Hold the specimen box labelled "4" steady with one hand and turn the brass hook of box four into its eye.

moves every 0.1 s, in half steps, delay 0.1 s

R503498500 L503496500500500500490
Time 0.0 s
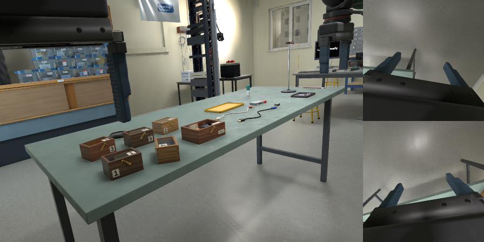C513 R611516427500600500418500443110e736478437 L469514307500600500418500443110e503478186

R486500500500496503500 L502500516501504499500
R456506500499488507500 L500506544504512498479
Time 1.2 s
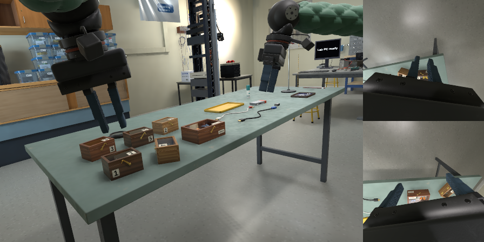C513 R560527431474596495453483414110e702488435 L466526356513598515403515483022e495472223

R395524503506474520500 L497524599516526498500e496516603
R394524502508474521500 L499524600516524498494e499522606
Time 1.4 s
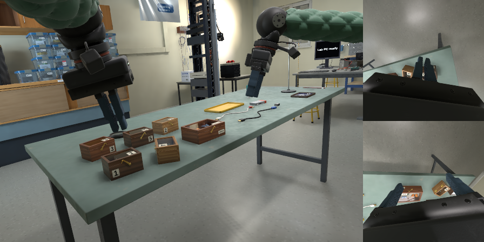C513 R548530431468595494463482409110e695491434 L466529366516597518402517494007e495472231

R397524502508476521500 L499526598514524500500e503526605
R398524503508476521500 L499528595516524501500e503534610
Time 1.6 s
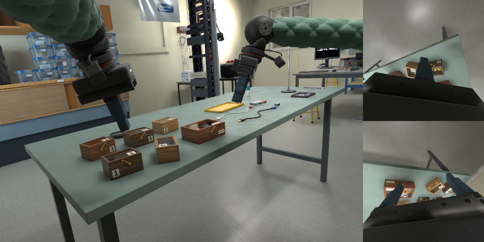C513 R537534432462592493473482406110e686495431 L465532377519596522402519503000e495474241

R395528503511476521500 L499528598517524499500e509538610
R400530504511476521500 L499530595517524499500e513542611
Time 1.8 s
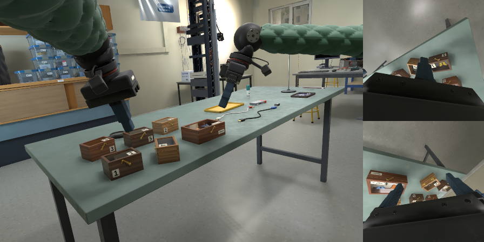C513 R526537432457590492483483403110e678498428 L465536387521594525403518513000e495476250

R400530502512476522500 L499532595517524502500e518544615
R398532503512478522500 L500534596517524502500
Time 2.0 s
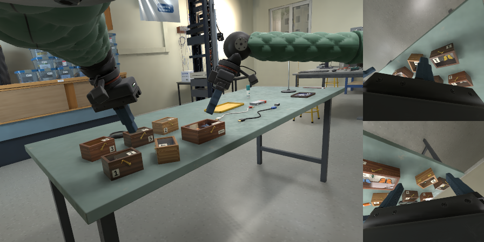C513 R515540433451587491493486401110e670501425 L465540398524593528404518523000e496479260

R407532503513480521500 L500536588516522501500
R414534501512480519500 L502538582516520501500
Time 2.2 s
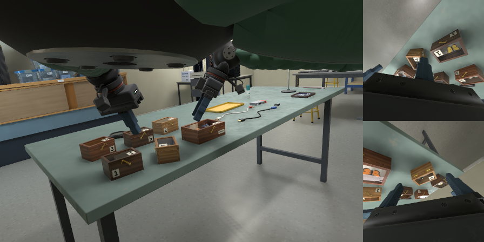C513 R504544434446584490502489401110e661505420 L464544408527591531407516532000e498483270

R426534499512482517500 L503536569514516502500
R442532497510486515500 L506534552513514504500
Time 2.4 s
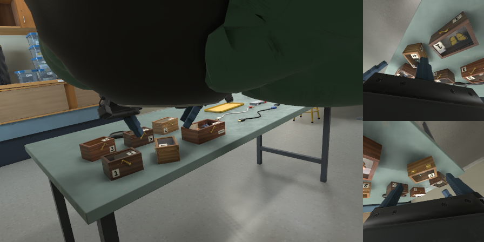C513 R494548434442580489510494401110e654509415 L464548416529589534409514540000e501488279

R463526498507492513500 L505526532510510504500e525536564
R482516499506494508500 L506520517506506503500
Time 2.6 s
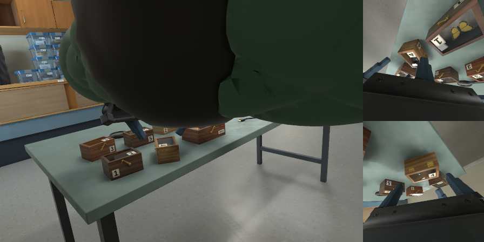C513 R489552434438578489515498401110e648512410 L465553421530588536411512545000e503492285

R494508500 L504506507504504501500
hold
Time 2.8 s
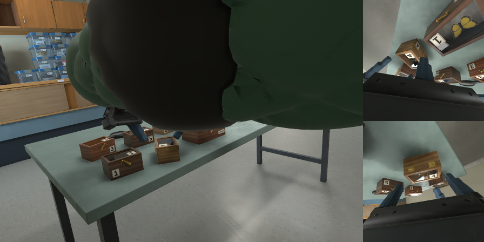C513 R487554434437577489517500401110e646513408 L465555423530588537412511547000e504493287

R501496499
hold
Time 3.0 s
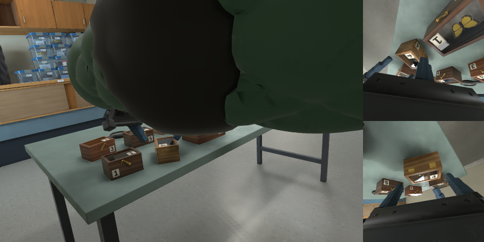C513 R487555434437577489517500401110e645514408 L465555423531587538413510547000e504494287

L503496500
hold
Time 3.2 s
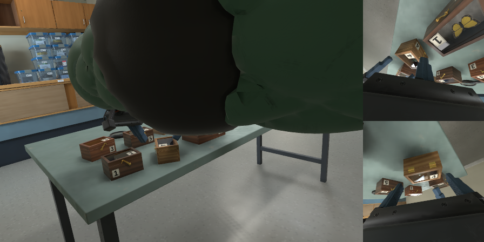C513 R486555434437577489517500401110e645514408 L465555423531587538413510547000e504494287

hold
R503498497
R497510494
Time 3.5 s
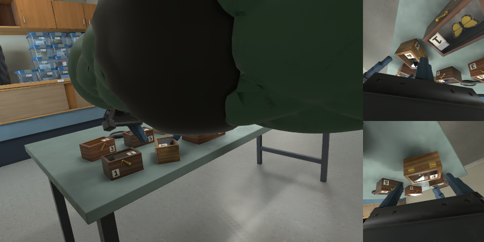C513 R486555434437577489517500401110e645514407 L465555423531587538413510547000e504494287

R488526492
R484536491e449516452
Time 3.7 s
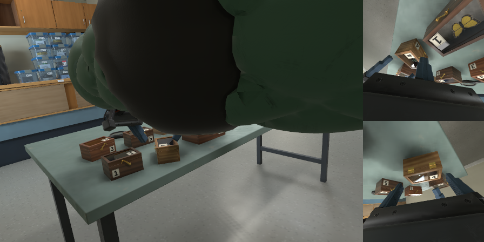C513 R486556434437577489517500401110e644514407 L465555423531587538413510547000e504494287

R484540493e448516448
R484534496e449518444
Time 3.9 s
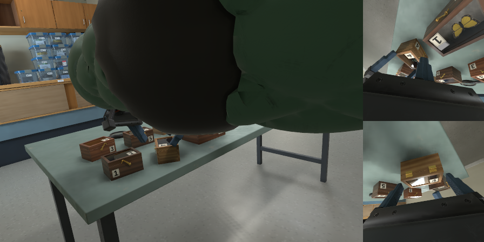C513 R484560433437577489517500401110e642516404 L465555423531587538413510547000e504494287

R489528495e450516445
R496518496
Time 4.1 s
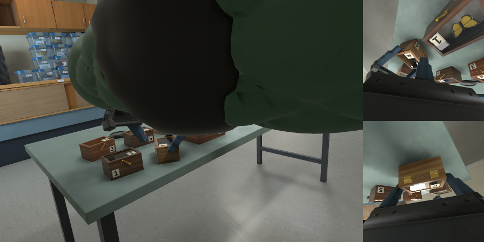C513 R481565433437577489517500401110e639517402 L465555423531587538413510547000e504494287

R500508497
R503500500
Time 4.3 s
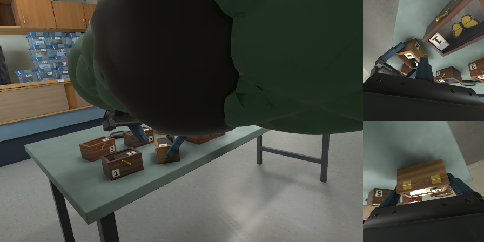C513 R480567432437577489517500401110e637518400 L465555423531587538413510547000e504494287

hold
hold
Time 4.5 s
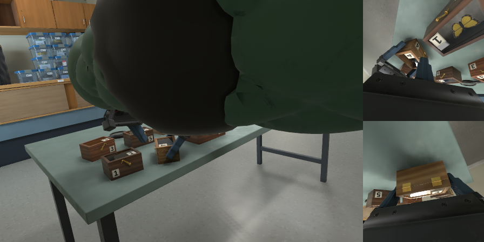C513 R480568432437577489517500401110e637519399 L465555423531587538413510547000e504494287

R504494498501500501482
hold
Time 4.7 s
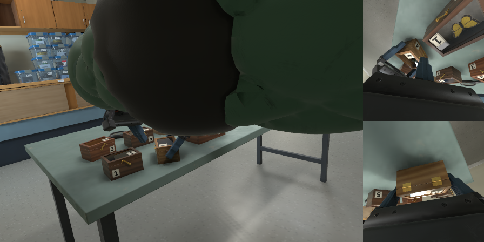C513 R480568432437577489517500401110e637519399 L465555423531587538413510547000e504494287

R504496498
hold
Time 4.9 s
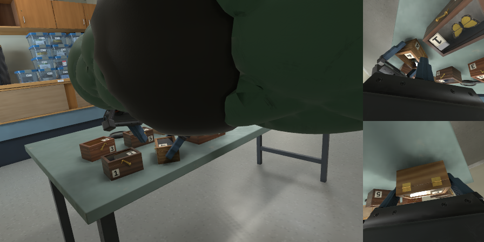C513 R480568432437577490517501401100e637519399 L465555423531587538413510547000e504494287

hold
hold
hold
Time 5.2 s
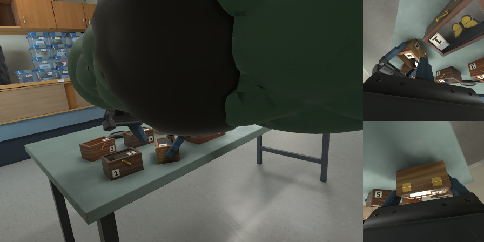C513 R480568432437577490517500401100e637519399 L465555423531587538413510547000e504494287

hold
R506490497
R506484497
R507482496499496501500 L504494498
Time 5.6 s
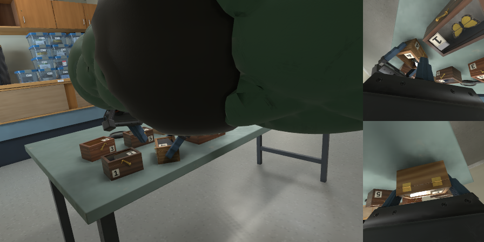C513 R480568432437577490517500401100e637519399 L465555423531587538413510547000e504494287

R510484495499492501500 L504494498500498500500
R514490491500488500500 L506500500
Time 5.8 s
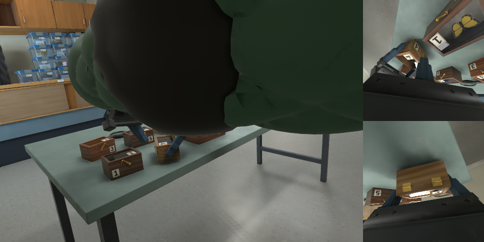C513 R480567432437576488519500402100e637518400 L465555423531587538412510547000e504494287

R515492487500484500500 L507510501
R515494487500482500500 L509520505
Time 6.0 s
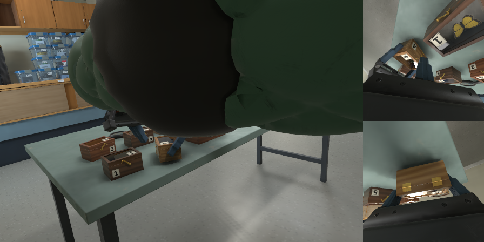C513 R481566431438577485523500403100e637519400 L465555423531587538412511547000e504494287

R515494487500480500500 L510530510
R512498490500484500500 L512534511
